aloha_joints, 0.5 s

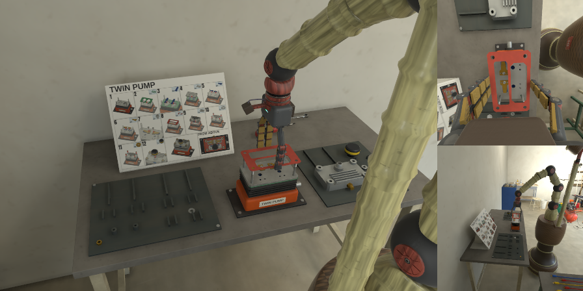R joints -18 -2 32 103 -1 47 102, 487 144 978, 2 0 -100, -99 -11 -2, 95. Torso joints 175. Base. Camera -275 417 1582, 80 -12 -59, -15 -99 0
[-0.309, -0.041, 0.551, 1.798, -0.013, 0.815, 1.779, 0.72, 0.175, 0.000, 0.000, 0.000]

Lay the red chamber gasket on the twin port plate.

[-0.308, -0.033, 0.560, 1.799, -0.013, 0.796, 1.778, 0.69, 0.175, 0.000, 0.000, 0.000]
